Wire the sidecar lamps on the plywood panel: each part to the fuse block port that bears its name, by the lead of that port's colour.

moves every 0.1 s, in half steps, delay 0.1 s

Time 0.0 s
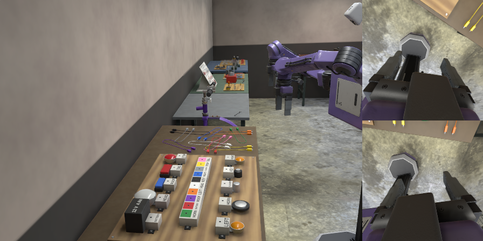C517 R629606740500600500487500599094e692587783 L619619655500600500487500599094e657549582

hold
R500506500 L500506500
R500518500e500518500 L500518500e500518500
R500530500e500532500 L500532500e500532500
R500536500e497540500 L501536499e501538499
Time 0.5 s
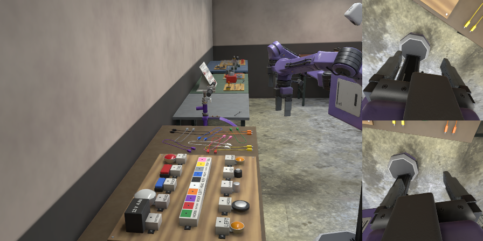C517 R630609740500600500487500599094e692589783 L619622655500600500487500599094e657552582

R500526500e499528499 L500524500e501526499
hold
hold
R501498499
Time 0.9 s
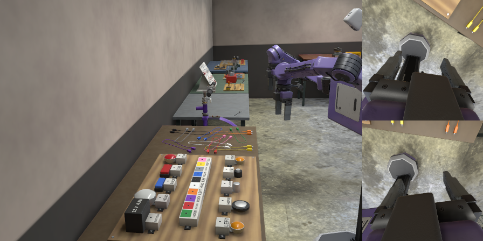C517 R629612740500600500487500599094e692593783 L619625655500600500487500599094e657555582

hold
hold
hold
L497500500501500501500
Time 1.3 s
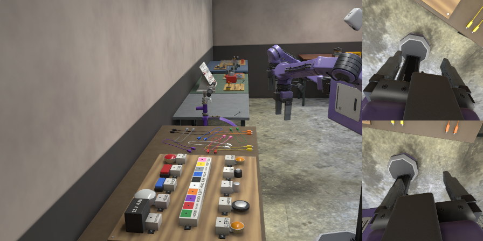C517 R629612740500600500487500599094e692593783 L619625655500600500487500599094e657555582

L490502502502500504500
L478504504505500510500
L465506509505500515500
L451506512508498521500
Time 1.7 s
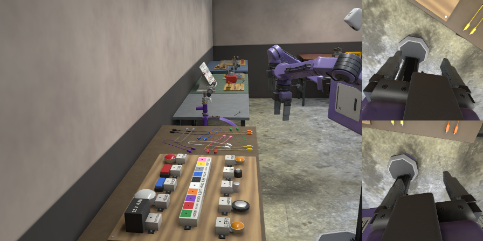C517 R630612740500600500487500599094e692593783 L616625656495600502487497599094e657556582

L440504518511498526500
L430502523514500532500e497504500
L422498526517502537500e497504500
L414494532520504540500e497506500
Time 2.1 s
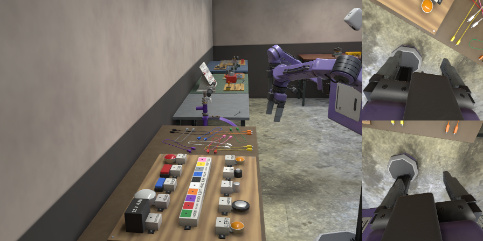C517 R629612740500600500487500599094e692593783 L604626660477597510488487598094e656557582

L410488540525504544500e494510497
L407480546529508545500e493512499
L410472551532510548500e491512498
L416464556535516548500e491514498
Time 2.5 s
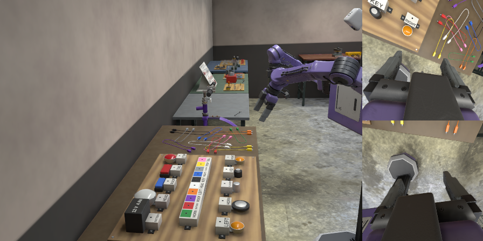C517 R629612740500600500487500599094e692593783 L588623668454585526497469595094e654559582

L428458564538520548500e491514498
L440452569539528546500e490516499
L458448576540534542500e490516499
L478448577540540539500e490518499
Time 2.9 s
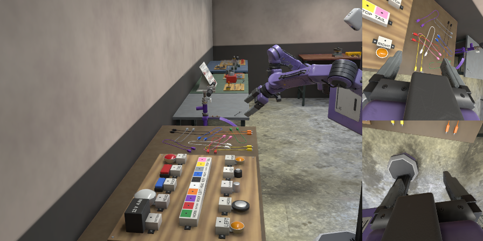C517 R629612740500600500487500599094e692593783 L576615680439560551522451584094e653562583

L502452578538548535500e490518499
L526460575537554531500e490520499
L552470571534562522500e490522499
L575484560529568513500e487524499
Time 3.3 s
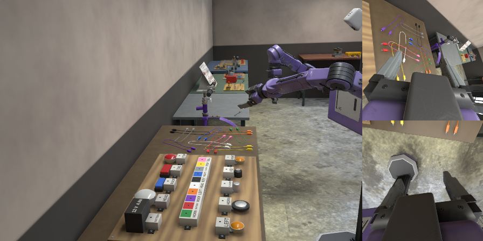C517 R630612740500600500487500599094e692593783 L579608693451535580555442559094e651565583

L591494548524570503500e489524498
L605508530517572494500e489522501
L615526510508572480500e490522502
L617540487494570468500e490522502
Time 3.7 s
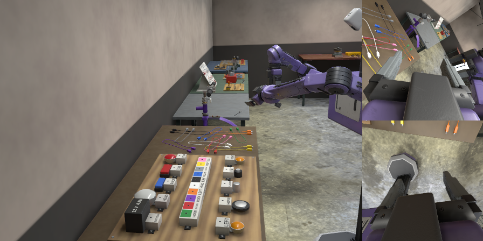C517 R630612740500600500487500599094e692593783 L596608700490525596572435524094e649569583

L612552466482566457500e492522503
L601562446468560452500e490522505
L589570429454552450500e492520506
L572574414443542453500e492518506
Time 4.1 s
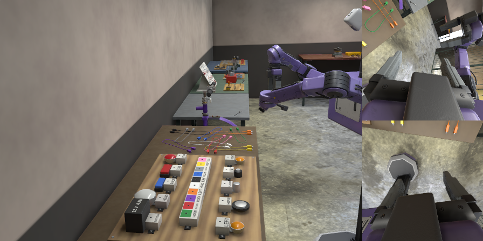C517 R629612740500600500487500599094e692593783 L615619692533536587558419511094e648572583

L558574404434534456500e493516507
L543572396429526462500e493516507
L530570390423520468500e493516507
L519568384420514476500e495516506
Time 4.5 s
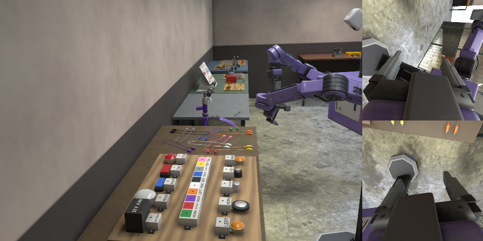C517 R630612740500600500487500599094e692593783 L623632674558556560541417537094e647575584

L507562382418510483500e495516506
L496554383420506490500e495516506
L489546387423502495500e495514506
L483538390428500499500e496510507
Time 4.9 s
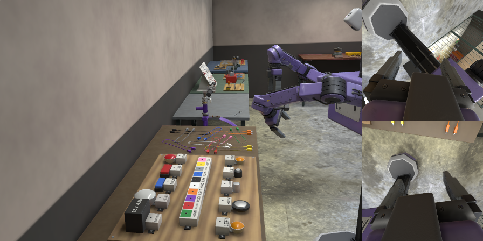C517 R629612740500600500487500599094e692593783 L623642654565571526537440571094e646578584

L480530398432498503500e497508506
L476522405438498506500e497508506
L475518415444496508500e496510504
L477512425451496509500e497508503
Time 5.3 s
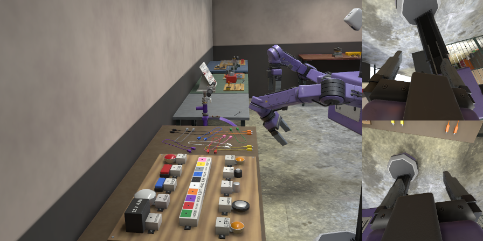C517 R630612740500600500487500599094e692593783 L619646636563578498537473589094e645579585

L479508437459496509500e499504504
L481504450467498510500e499504504
L484502461475498507500e497506503
L489502474482500505500e499506501
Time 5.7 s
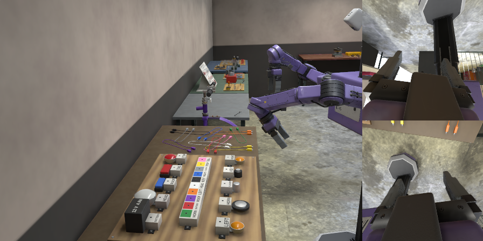C517 R629612740500600500487500599094e692593783 L616648627558579481536495593094e645580585

L495500485
L498500493496500502500
hold
L500500500
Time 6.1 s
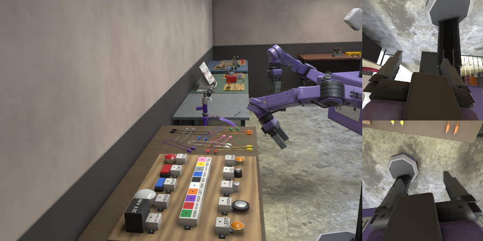C517 R630612740500600500487500599094e692593783 L615648625558579478536500593094e645581585

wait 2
R500502508
R504506520500498500500
R503512541499494504500
R504516558499488507500
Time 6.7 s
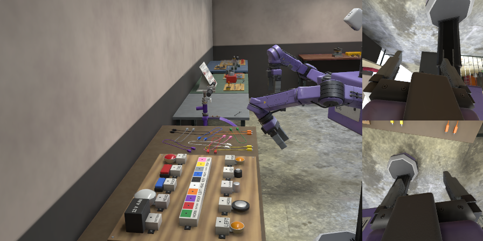C517 R630612742500600500487500599094e695593783 L615648625558579478536500593094e645581585

R505518572496482513500
R505518578495478514500
R505520580495474517500
R504522585495474517500
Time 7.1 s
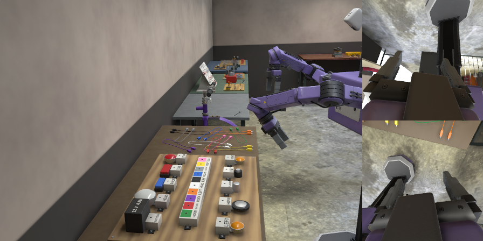C517 R631616755493600497476501597094e708596783 L615648625558579478536500593094e645581585

R504522588497474519500
R504522588495476517500
R505518575498482511500
R504514558499488507500
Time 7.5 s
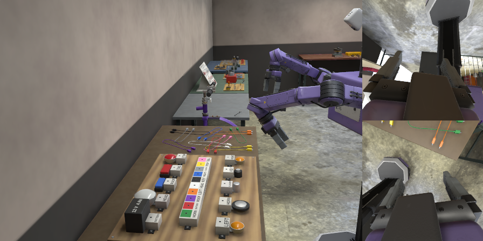C517 R631620770483598492461501592094e717603782 L615648625558579478536500593094e645581585

R501508531
hold
hold
hold
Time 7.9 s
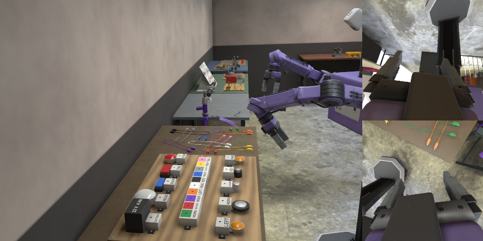C517 R632621776481598491457500590094e718604781 L615648625558579478536500593094e645581585

hold
B500500499
B500500492
B500500478
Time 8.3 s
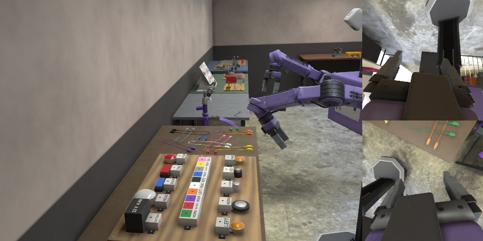C517 R632621776481598491458500591094e718604781 L615648625557579478536500593094e645581586

R503500503 B500500461
R504500504 L502498504 B500500446
R506500505 B500500435
B500500427
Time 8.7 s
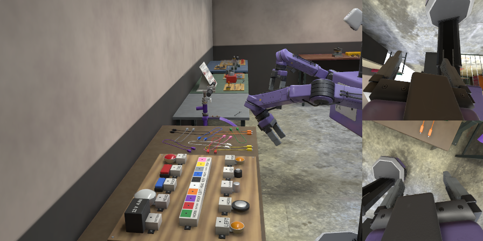C517 R650621788480598494471500596094e736604781 L612648641554579470548500588094e636581597

R503500500500502500500 L500500500 B500500424
B500500424
B500500429
B500500436
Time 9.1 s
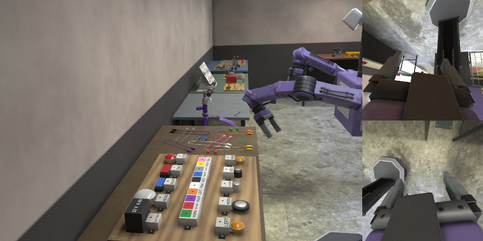C517 R681621801479598498492500600094e763604775 L612648665547579460566500575094e627581617

B500500447
R499498499 B500500461
R496498499 L500500497 B500500478
L498500496 B502500493
